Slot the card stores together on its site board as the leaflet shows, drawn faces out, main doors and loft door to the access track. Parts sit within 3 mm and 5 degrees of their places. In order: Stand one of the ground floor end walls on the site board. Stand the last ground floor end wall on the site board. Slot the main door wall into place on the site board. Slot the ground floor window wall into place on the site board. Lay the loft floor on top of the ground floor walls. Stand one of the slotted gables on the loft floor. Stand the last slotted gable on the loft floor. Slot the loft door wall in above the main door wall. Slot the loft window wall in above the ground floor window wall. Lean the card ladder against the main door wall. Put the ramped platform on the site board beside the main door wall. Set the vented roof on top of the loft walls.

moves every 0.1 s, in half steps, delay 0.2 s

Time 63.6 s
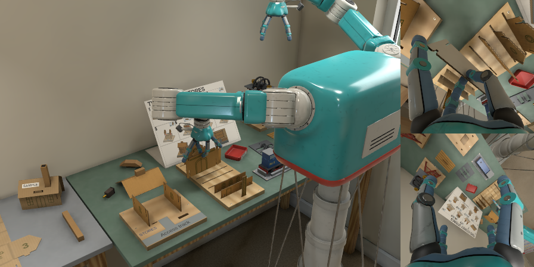C528 R571594639500600500421500439126t500427623i572500623m500572623r428500623e635574647 L496694579499600500442499581000t500507623i586500617m500495623r412500615e472611513

L438466402
L438476401
L438484401e515464406
L435492399e521466411
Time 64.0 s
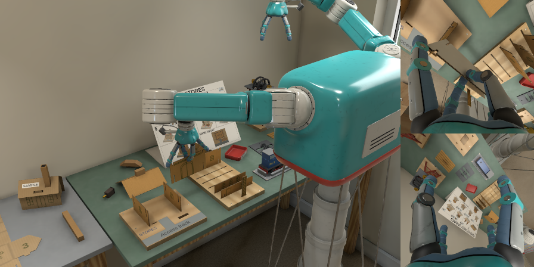C528 R571594639500600500421500439126t500427623i572500623m500572623r428500623e635574647 L481685556500600500442500581000t500507623i585500617m500495623r412500615e470602490

L436496401e524472420
L444498413
L456498430
L473508456
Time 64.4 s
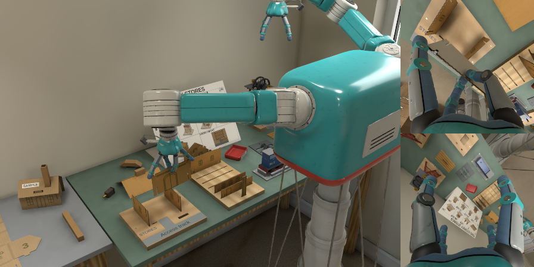C528 R571594639500600500421500439126t500427623i572500623m500572623r428500623e635574647 L467683534500600500442500581000t500507623i585500617m500495623r412500615e474595471

L489516480
L499514496
L500506500
L500500500501500502500
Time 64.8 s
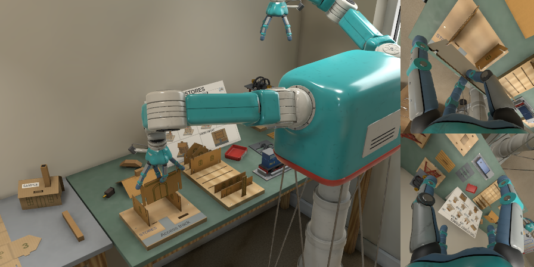C528 R571594639500600500421500439126t500427623i572500623m500572623r428500623e635574647 L461685524500600500442500581000t500507623i585500617m500495623r412500615e476594464

hold
hold
hold
L501500497
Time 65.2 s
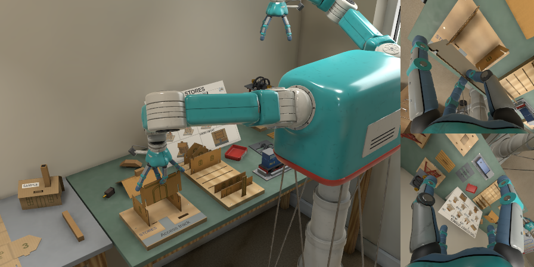C528 R571594639500600500421500439126t500427623i572500623m500572623r428500623e635574647 L461686524499600500442500581000t500507623i585500617m500495623r412500615e476594465

L501502497499500503500
L503506497497500505500
L503508497497500505500
L501508497
L502508499
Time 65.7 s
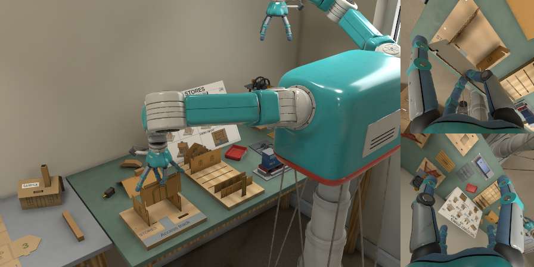C528 R571594639500600500421500439126t500427623i572500623m500572623r428500623e635574647 L461687524497600499442499581000t500507623i585500617m500495623r412500615e476595465

L502508499
L501506497
L499504498
hold
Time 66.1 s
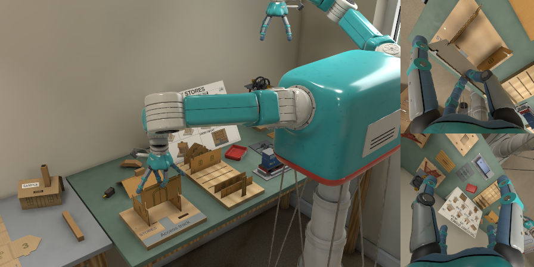C528 R571594639500600500421500439126t500427623i572500623m500572623r428500623e635574647 L461689524496600498442499581000t500507623i585500617m500495623r412500615e476596466

L502500499
hold
hold
hold
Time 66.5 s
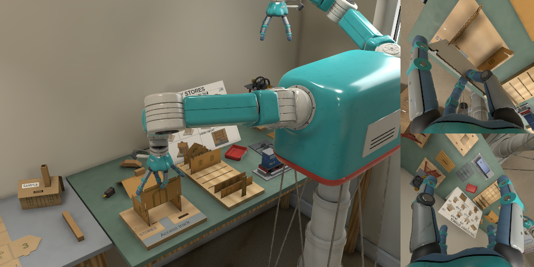C528 R571594639500600500421500439126t500427623i572500623m500572623r428500623e635574647 L461690524496600498442499581000t500507623i585500617m500495623r412500615e475596466

L499510498
L500524500498500501500
L502530499
L502528499
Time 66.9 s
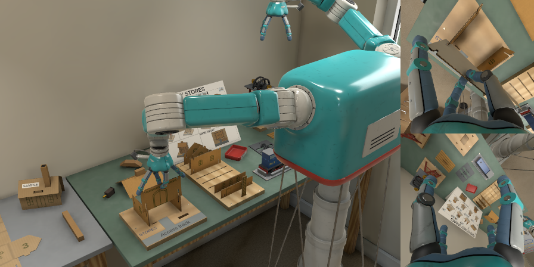C528 R571594639500600500421500439126t500427623i572500623m500572623r428500623e635574647 L461691524496600498442499581000t500507623i585500617m500495623r412500615e475597466

L499526498
L500526500
L502528499
L502530499
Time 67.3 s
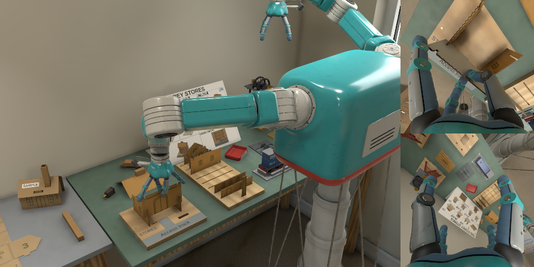C528 R571594639500600500421500439126t500427623i572500623m500572623r428500623e635574647 L461698524496600497442500581000t500507623i585500617m500495623r412500615e474600469

L499522498
L501514497
L502506499
hold
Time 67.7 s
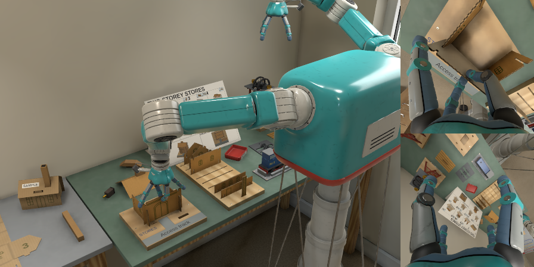C528 R571594639500600500421500439126t500427623i572500623m500572623r428500623e635574647 L461704524496600497442500581000t500507623i585500617m500495623r412500615e473604471

hold
Lt500494497i496500502m500510495r501500501
L499496498t500498499i499500501m500503498
Lt500501500i500500501m500499500r501500500
L502492499t500502500m500498500r501500500
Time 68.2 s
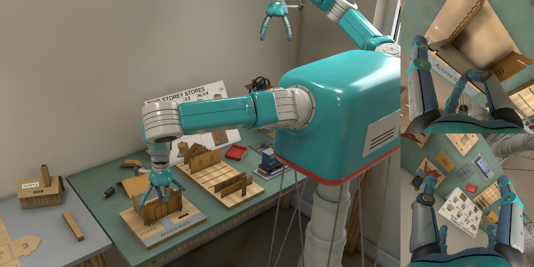C528 R571594639500600500421500439126t500427623i572500623m500572623r428500623e635574647 L461705524496600497442500581000t500507623i585500617m500495623r411500615e473604471

L502474499t500503500i501500499m500497500
L503454503t500504500i500500499m500496500r499500499
L517448532t500509500i504500497m500490500r493500495
L534452565t500507500i510500492r493500495e490490535
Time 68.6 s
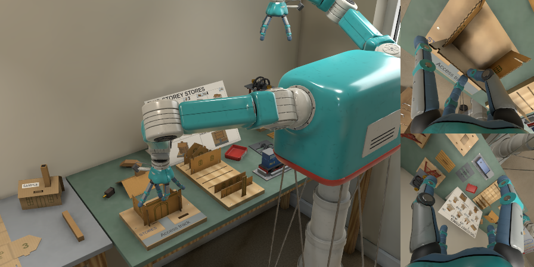C528 R571594639500600500421500439126t500427623i572500623m500572623r428500623e635574647 L461702524496600497442500581004t500510623i584500618m500492623r415500617e473603470

L547466592e483506563
L554478604i508500494r494500495e481514578
L558490611501500497500t500501500i505500496m500498500r496500497
L557496610i504500497r497500497
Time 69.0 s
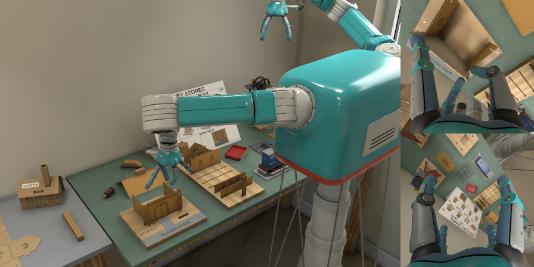C528 R571594639500600500421500439126t500427623i572500623m500572623r428500623e635574647 L468693539496600498442500581020t500517623i589500615m500484623r409500613e472601476

L557502610i504500497r497500497
L557506610502500499500i504500496r497500497
L557510610
L557514610i503500497e523530608
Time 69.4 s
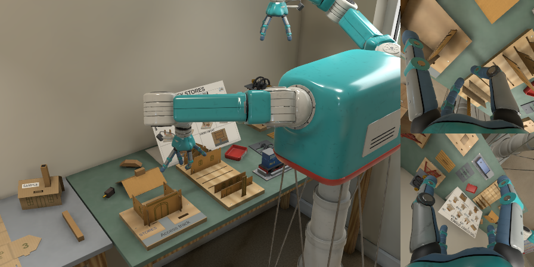C528 R571594639500600500421500439126t500427623i572500623m500572623r428500623e635574647 L479693560497600498442500581022t500518623i593500611m500483623r406500611e469607497

L557516608502500499500e532526609
L554516606i503500497
L548514594i503500497
L540514575502500499500
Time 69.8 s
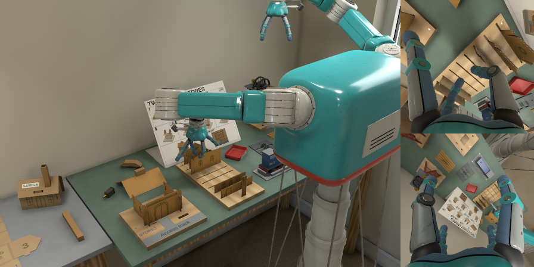C528 R571594639500600500421500439126t500427623i572500623m500572623r428500623e635574647 L492697587498600499442500581022t500518623i594500611m500482623r404500608e474614521

L526518546
L513522521
L504518505
hold
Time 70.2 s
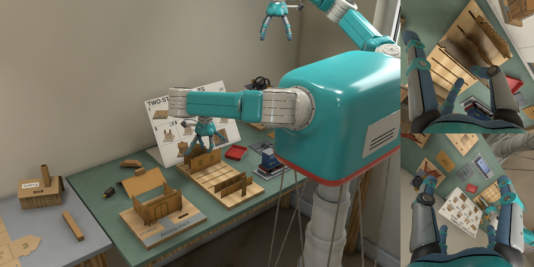C528 R571594639500600500421500439126t500427623i572500623m500572623r428500623e635574647 L499701601499600499442500581022t500518623i593500611m500482623r404500608e482620536

hold
hold
L501510497499502498500t500495500i503500497m500505500
L502524499
L504526499t500495500
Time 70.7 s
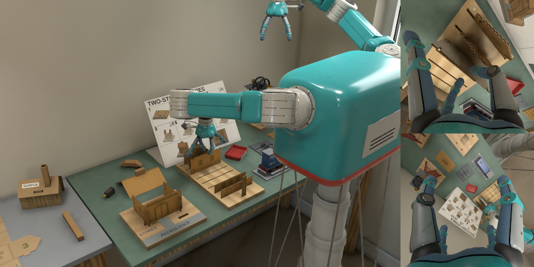C528 R571594639500600500421500439126t500427623i572500623m500572623r428500623e635574647 L500703601499600500442500581022t500518623i593500611m500482623r404500608e483621537

L502518499502500499500t500495500m500505500
L501510497t500495500m500505500
Lt500495500m500505500
Lt500495500m500505500
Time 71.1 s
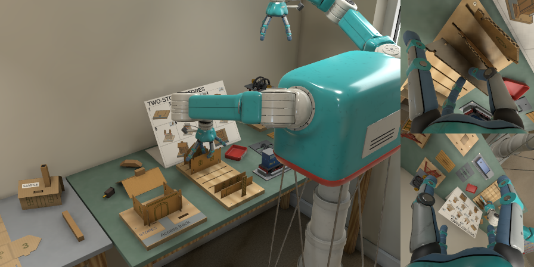C528 R571594639500600500421500439126t500427623i572500623m500572623r428500623e635574647 L500709601500600499442500582011t500512623i593500611m500487623r404500608e485625537

Lt500495500m500505500
Lt500495500m500506500
Lt500498498i503500497m500504497
Lt500495496i502500499m500510494r503500503
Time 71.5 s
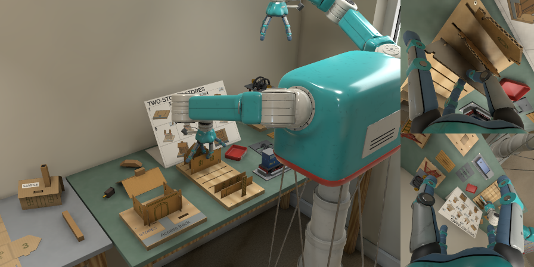C528 R571594639500600500421500439126t500427623i572500623m500572623r428500623e635574647 L500709601500600500442500582002t500507623i593500611m500492624r404500608e485625537

Lt500492494i499500501m500514490r505500504
Li496500503r505500504
L502492499t500491495i494500504m500513492r505500504
L499470498500502500500i494500504r505500504
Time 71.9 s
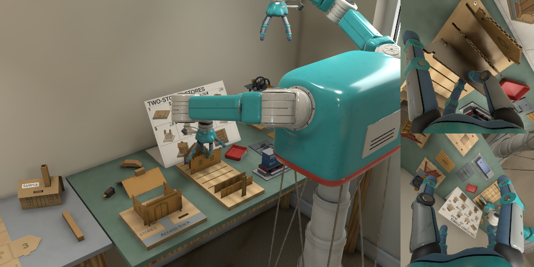C528 R571594639500600500421500439126t500427623i572500623m500572623r428500623e635574647 L500709601500600500442500582000t500506623i593500611m500494623r406500610e485625537

L496448493500510500500i494500504r505500504
L481448475500538500500i494500504r506500504
L465458457500566500500
L455466446500580500500r506500504
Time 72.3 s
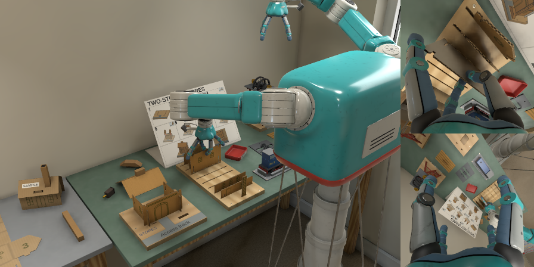C528 R571594639500600500421500439126t500427623i572500623m500572623r428500623e635574647 L499704601500600500445500583000t500505623i589500614m500494623r411500615e483622536

L452468444500584500500
L452470444500586500500
L454470444498588501500
L454470444497588499500
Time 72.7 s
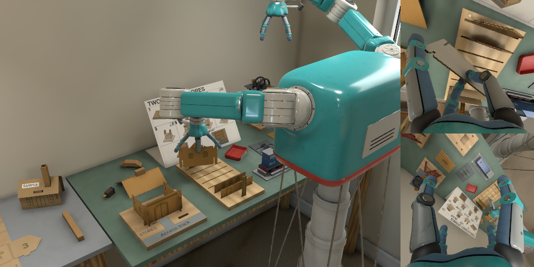C528 R571594639500600500421500439126t500427623i572500623m500572623r428500623e635574647 L490696591500600500496500600000t500505623i589500615m500494623r413500616e476615525

L454468444499586498500e483470442
L452470444500586500500e486468444
L453472446500586500500
L454478444500586500500
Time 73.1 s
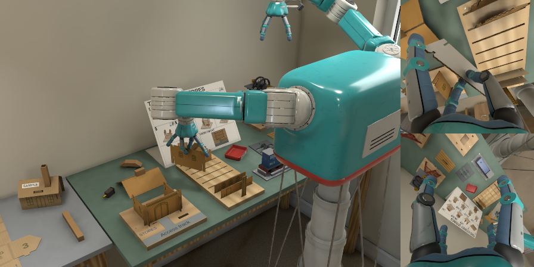C528 R571594639500600500421500439126t500427623i572500623m500572623r428500623e635574647 L480690579500600499556501583000t500505623i589500615m500494623r413500616e472609513

L452480444500586500500
L451488442500588500500
L449492441500588500500
L449494441500586500500
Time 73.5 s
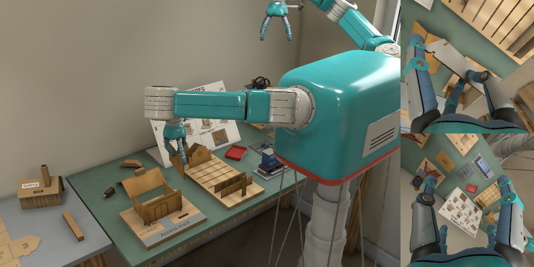C528 R571594639500600500421500439126t500427623i572500623m500572623r428500623e635574647 L470686567500600499594501534000t500505623i589500615m500494623r413500616e470605501

L450496443500586500500
L450496443501588502500e503486459
L451496442501586502500
L455496447501578502500
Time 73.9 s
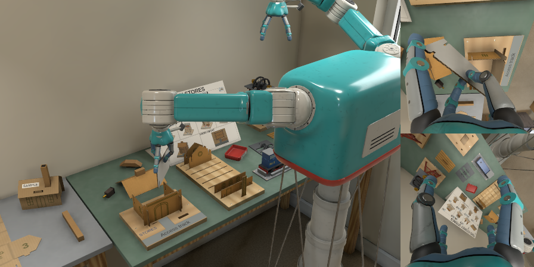C528 R571594639500600500421500439126t500427623i572500623m500572623r428500623e635574647 L460685556500600499598500479000t500505623i589500615m500494623r413500616e470603489

L462500456498566501500
L477508474498542501500
L489516487500520500500
L499514496
